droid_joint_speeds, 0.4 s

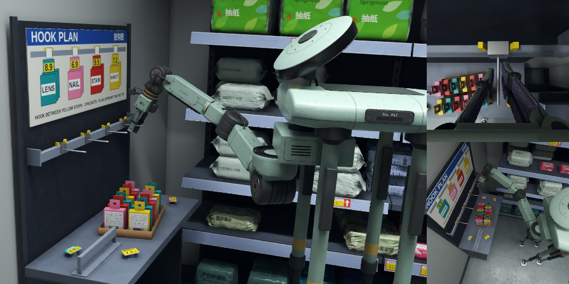R joints 75 105 -69 48 -87 89 -10, 740 -514 324, 45 -9 -89, -23 -97 -2, 15. Torso joints 593. Base. Camera 394 1345 720, 1 -97 -23, -100 -2 5

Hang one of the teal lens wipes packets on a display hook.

[0.01, 0.01, 0.01, 0.00, 0.01, 0.01, 0.00, 0.85, 0.000, 0.000, 0.000, 0.000]
